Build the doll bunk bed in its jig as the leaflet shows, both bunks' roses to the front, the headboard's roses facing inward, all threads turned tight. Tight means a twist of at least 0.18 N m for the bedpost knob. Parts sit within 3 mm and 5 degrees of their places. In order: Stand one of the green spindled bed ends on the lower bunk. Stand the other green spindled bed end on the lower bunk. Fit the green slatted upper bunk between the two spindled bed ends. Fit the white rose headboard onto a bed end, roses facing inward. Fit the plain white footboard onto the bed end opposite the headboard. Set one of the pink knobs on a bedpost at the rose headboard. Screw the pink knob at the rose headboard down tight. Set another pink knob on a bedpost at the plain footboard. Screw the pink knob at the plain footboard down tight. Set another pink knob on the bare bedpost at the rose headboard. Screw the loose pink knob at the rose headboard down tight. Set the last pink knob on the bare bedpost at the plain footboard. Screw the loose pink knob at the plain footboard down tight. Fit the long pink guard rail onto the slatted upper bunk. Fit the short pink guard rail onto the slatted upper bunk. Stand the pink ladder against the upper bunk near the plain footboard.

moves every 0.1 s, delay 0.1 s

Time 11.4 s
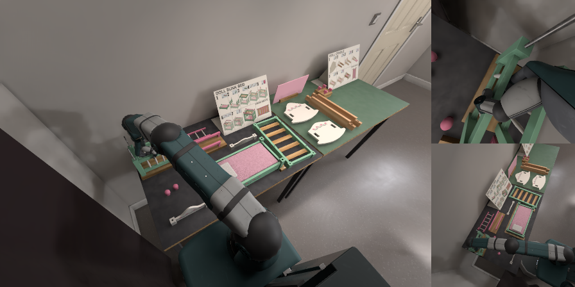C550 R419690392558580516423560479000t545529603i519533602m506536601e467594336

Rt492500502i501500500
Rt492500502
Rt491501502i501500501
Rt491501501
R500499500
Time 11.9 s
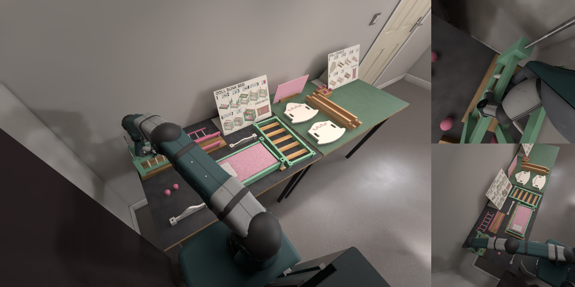C550 R419690392558580516423560479000t541528606i520533603m506536601e467594336

R501493500i499501500
R501486501
R500482500
R500484500
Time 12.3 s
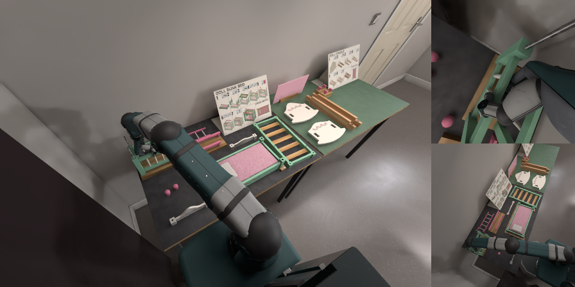C550 R419686392558580516423560479000t540528606i519534603m506536601e468592336

R499489500
hold
hold
hold
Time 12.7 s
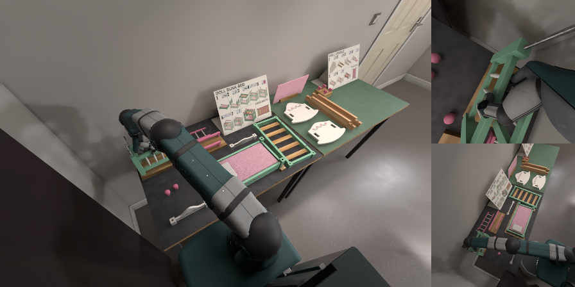C550 R419683392558580516423560479000t540527606i519534604m506536601e468590335

R511489497500504500500
R524478494500509500500
R540473491500515500500
R552476488500521500500
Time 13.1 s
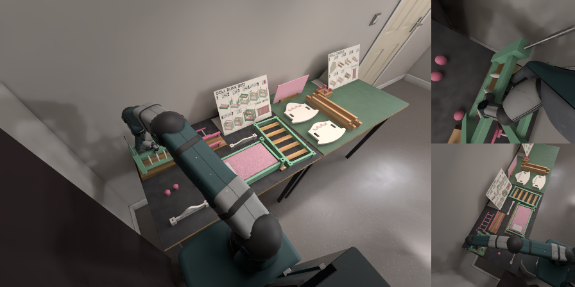C550 R425677390559580511421560486000t540527606i519534604m506536601e471582334

R560479486500525500500
R564482485499527500500
R565484484499528500500
R566485485499530500500
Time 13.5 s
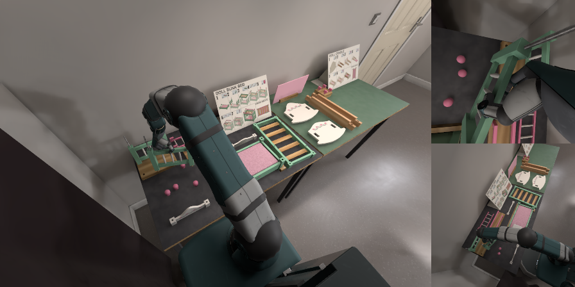C550 R450669383559580490421559515000t540527606i519534604m506536601e485561331

R566486485499531500500
R566487486499532500500
R567488486500535500500
R567488487500536500500
